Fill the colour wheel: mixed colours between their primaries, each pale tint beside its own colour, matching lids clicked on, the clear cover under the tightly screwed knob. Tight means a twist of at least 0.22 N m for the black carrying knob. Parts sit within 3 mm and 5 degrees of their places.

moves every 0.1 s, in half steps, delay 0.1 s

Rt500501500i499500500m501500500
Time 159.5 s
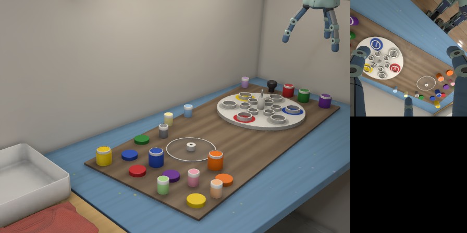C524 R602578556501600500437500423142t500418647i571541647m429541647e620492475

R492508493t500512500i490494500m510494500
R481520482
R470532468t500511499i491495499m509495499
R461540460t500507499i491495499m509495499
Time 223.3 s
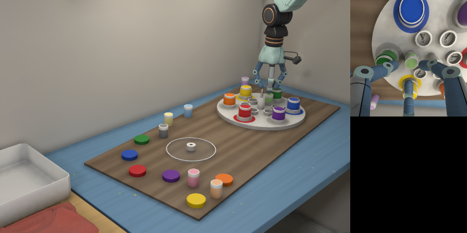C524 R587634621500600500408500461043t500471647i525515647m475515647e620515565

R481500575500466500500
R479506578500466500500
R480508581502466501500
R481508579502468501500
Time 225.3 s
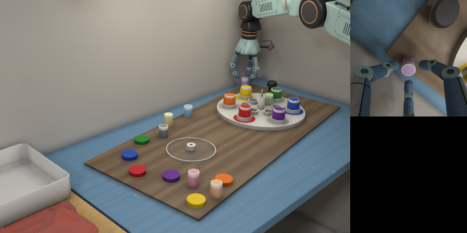C524 R575643670500600500454500411043t500470647i526515647m475515647e613564594

R499510502t500505500i495497500
R500506500t500505500i494497500m505497500
Rt500505500m504497500
Rt500507497i491494495m509495496
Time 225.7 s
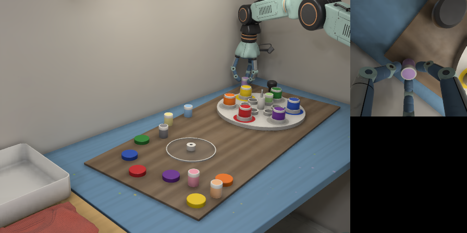C524 R575645670500600500454500411029t500477647i519511647m480511647e613566594

Rt500514493i482489489m518490490
hold
Rt500515493i482490490m518490490
R501496498t500519491i477487486m523486486
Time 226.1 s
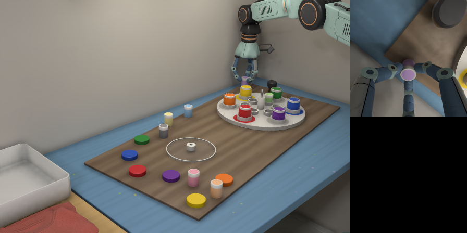C524 R574645670500600500454500411023t500480646i516510646m483510646e613565594

R501476491m524486485
R503452479i477486486
R505440452500494500500i478486486
R508442428500488500500t500518491i478487487m523487486
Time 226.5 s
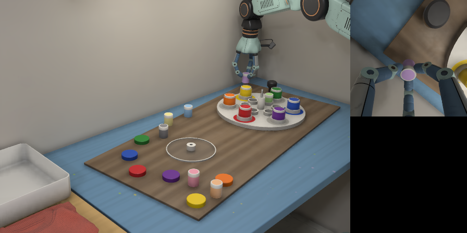C524 R575639667500600500454500411023t500480646i516510645m483510646e613558592

R511442416500486500500
R512444414498486499500t500517492i479488488m522487487
R512444414498486499500
R511446416498484499500
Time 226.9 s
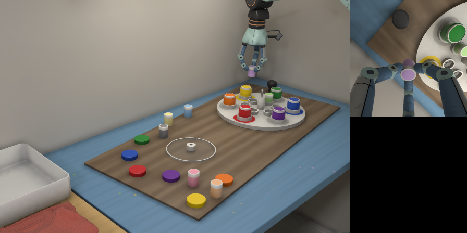C524 R577626648499600501464500407023t500480646i516510646m483510646e616532580

R511452411498484499500t500516492i480488488m521487487
R511464407498486499500m520487488
R512486405498486499500
R512504402498484499500
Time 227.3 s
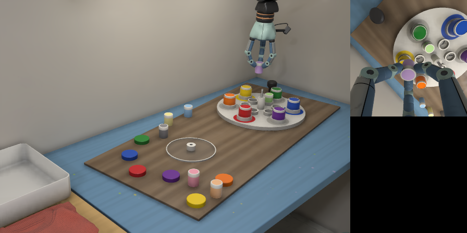C524 R580617628499600501475501403023t500480646i516510646m483510646e620515565

R513514400498484499500
R513516400498486499500
R512520402498486499500
R511528407498484499500
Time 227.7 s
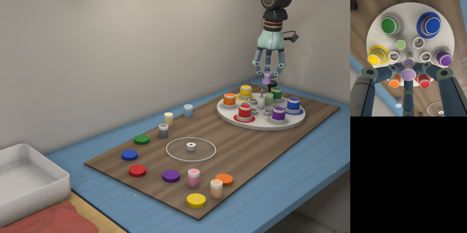C524 R582621606500600501486501401023t500480646i516510646m483510646e623506553

R508548440498484499500
R505568473498488499500
R501566491498492499500
R501552498
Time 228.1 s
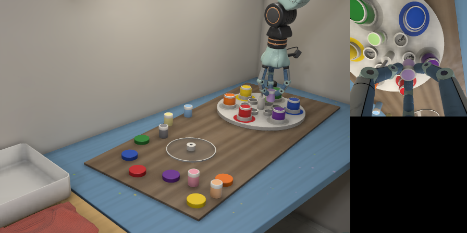C524 R584632595500600500497500400023t500480646i516510646m483510646e622505550

R500526500
hold
hold
hold
R497504501
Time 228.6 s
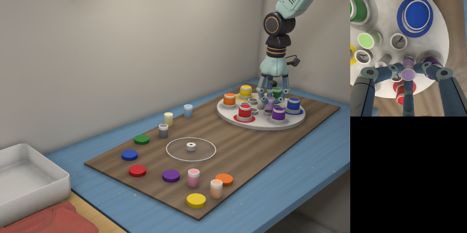C524 R584637595500600500498500400023t500480646i516510646m483510646e619508553

R496508500
R497510501
R500512500
R501512498
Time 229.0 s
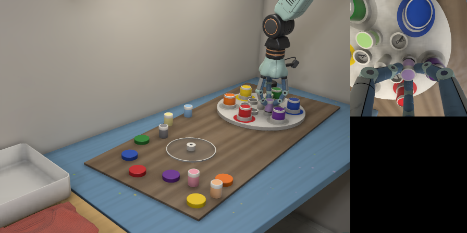C524 R583639595500600500498500400023t500480646i516510646m483510646e618509554

R501510498
R500510500
R500512500
R500510500t500511495i487492493m514492492
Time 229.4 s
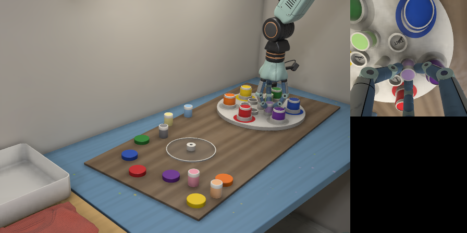C524 R583642595500600500498500400023t500480646i516510646m483510646e617510555

Rt500503499i497498499m504498499
R500502500t500498500i501501500m499501500
Rt500496500i503502500m497502500
Rt500494500i506503500m495503500
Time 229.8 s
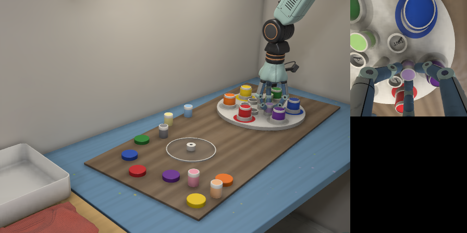C524 R584642595500600500498500400026t500478646i518511646m482511646e617510555

Rt500493500i507503500m494503500
Rt500496500
Ri503501500
Rt500500501
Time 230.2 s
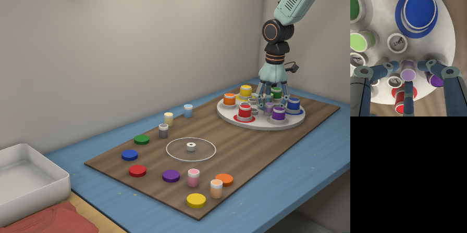C524 R583643595500600500498500400040t500472646i524514646m476514646e617510556

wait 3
R500472500
R497448493500502500500t500499500i501501501m499501501
R483452462500506500500
R468470429500512500500i501501500
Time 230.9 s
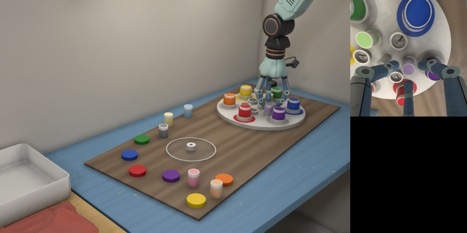C524 R583637594500600500497500400041t500472647i525514646m475514646e619507553

R461488414500514500500
R458500410497514501500
R458504407497514501500
R456504406499514502500
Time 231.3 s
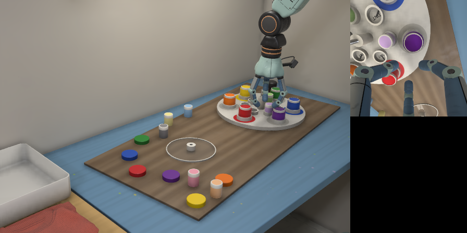C524 R575633577500600500487500401043t500471647i526515646m474515647e619504544

R456502406499514502500
R457504404498514499500
R457504404497514501500
R456504406497514501500
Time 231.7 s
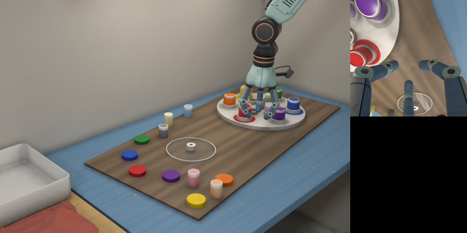C524 R566634557500600501477501403043t500471647i526515646m474515647e615503537

R458504407497514501500
R459504405497516501500
R458504407497516501500
R458504407497514501500
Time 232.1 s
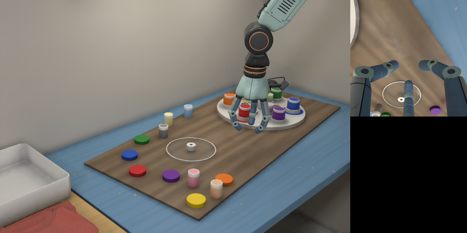C524 R556635536500600501466501406043t500471647i526515646m474515647e610505530

R456504406499514502500
R458504407500514500500
R459504405498514499500
R458504407497514501500
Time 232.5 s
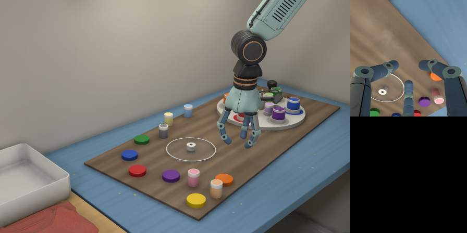C524 R546636516500600501456501410043t500471647i526515646m474515647e603508522

R456504409497514501500
R458502407497514501500
R461502414499512502500
R465504421499512502500
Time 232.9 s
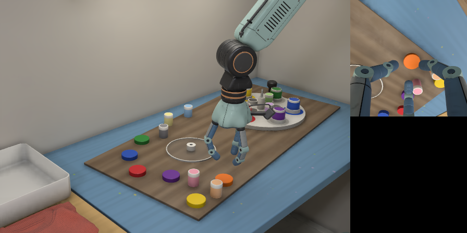C524 R537636495500600500446501416043t500471647i526515646m474515647e596513512

R471504436
R478502454
R489500475
hold
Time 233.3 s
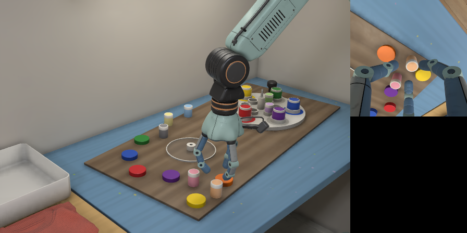C524 R530637481500600501442500419043t500471647i526515646m474515647e591518505

hold
hold
R500500500500502500500
R500502500
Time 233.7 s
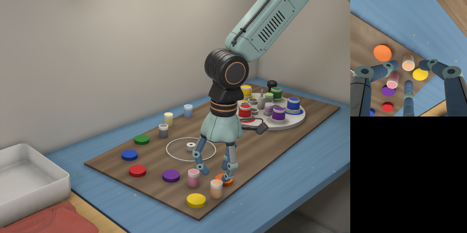C524 R530637480499600500442500419043t500471647i526515646m474515647e591518505

R497514501
R493526503
R495534501
R497536501t500506500i495497501m505497500
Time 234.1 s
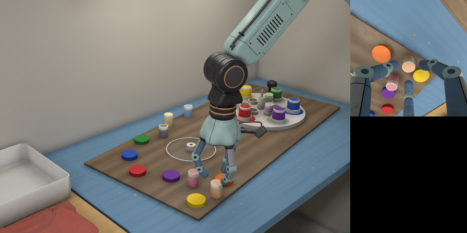C524 R529641481500600500441500419043t500471647i526515646m474515647e589521504

R500524500i491495501
R500514500t500506500i496498500m505497500
Rt500506500i495497500m505497500
Rt500505498i494497497m506496497
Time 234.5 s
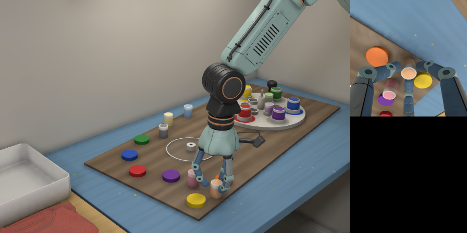C524 R529645480500600500441500419031t500476647i520512647m479512647e587523504

Rt500512495i484490492m516491492
Rt500504499i495497498m505497498
Rt500508497i490494496m510494496
Rt500514494i482491491m517490491
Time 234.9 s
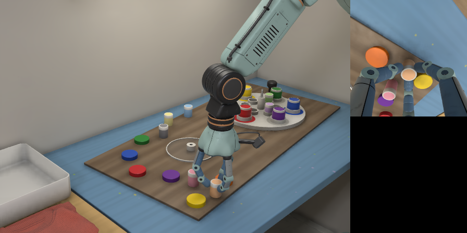C524 R529645480500600500441500419024t500480646i518510646m482510646e587523504

R500496500t500515493i481490490m519490490
R502472501t500513494i483491491m516491492
R502448508t500511495i485491492m515492493
R510442538500506500500t500510496i486492493m514493494
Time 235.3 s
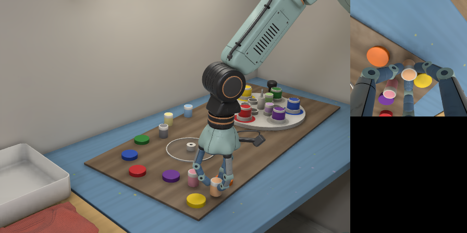C524 R529643481499600500441500419023t500481646i517510646m482510646e588521504

R518448571501512498500t500509496i487493494m513493494
R525458592499514497500i488493494m512493494
R528468598500514500500t500508496i489494494
R528474598500516500500t500508497i489494495m511494495
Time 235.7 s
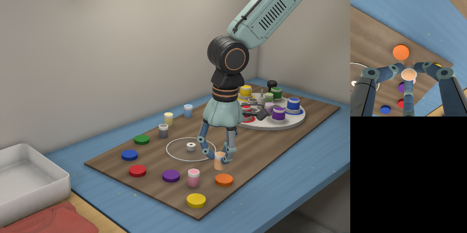C524 R533632494500600500435500424024t500481646i517510646m482510646e596513512

R528474598501516498500
R527472600501514498500t500509496i488494494
R527472600501514498500
R527472600503516499500t500508496i489494495
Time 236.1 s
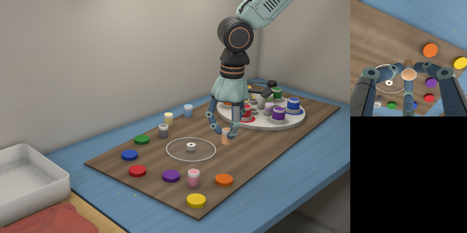C524 R539626516500600499427499432024t500481646i518510646m482510646e605507522

R525474599503516499500
R525476599500514500500
R528478601500514500500t500509496i487493494m513494494
R528492601503516499500t500510496i486492493m514493493
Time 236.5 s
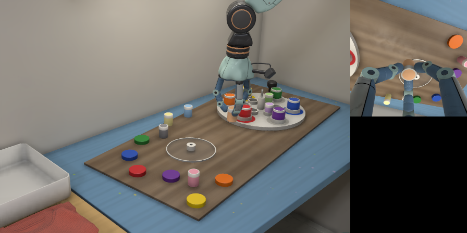C524 R545620537499600499420499441024t500481646i518510646m482510646e612503529

R527508600503516499500t500511496
R526516601501514498500
R527520602501514498500
R528520601503514499500t500509496i487493494m513493494
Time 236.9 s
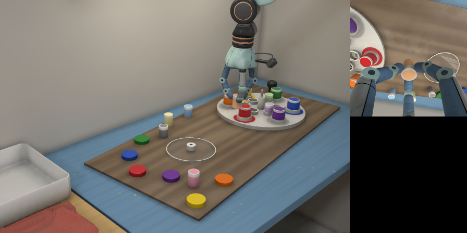C524 R551620560500600499413499450024t500481646i518510646m483510646e614504536

R530520602503516499500t500508496i488494494m511494495
R528518601502516501500i489495495m510494495
R526518601502516501500t500507497i490495495m509495496
R527520600503514499500m510494496
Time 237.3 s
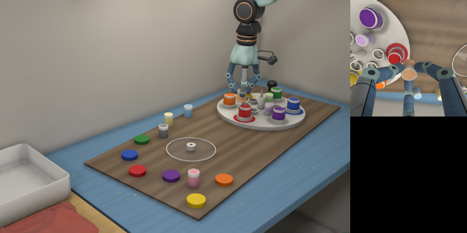C524 R558624582500600499408499461024t500481646i518510646m482510646e614507545

R528522598501514498500t500508497i488494495m511494495
R526526590501516498500t500509496i488493494m512494494
R522534576502514501500
R512542547502508501500
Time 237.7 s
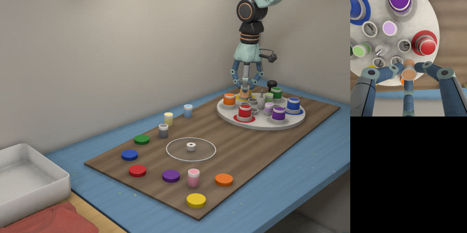C524 R564629603500600499404500472024t500481646i518510646m482510646e612513556

R503540518
R501526503
hold
hold
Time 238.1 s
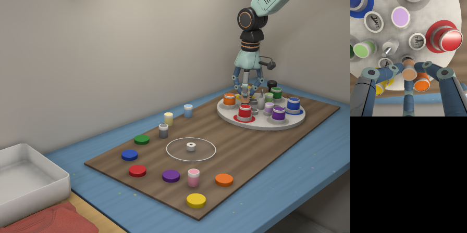C524 R566637609500600500403500475024t500481646i518510646m483510646e610518561

hold
R500500500
R502504504
R506506506
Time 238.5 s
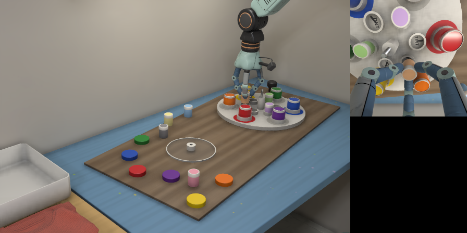C524 R566637609500600500403500475024t500481646i518510646m483510646e610518561

R504508505
R502510501
R498510499
R498512499
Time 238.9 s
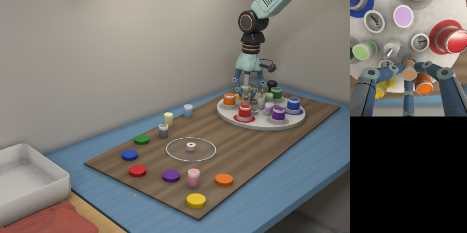C524 R566639610500600500403500475024t500481646i518510646m483510646e610519562

R500512500
R500512500
R500510500t500506497i491496496m508495496
Rt500502499i497499499m502499499
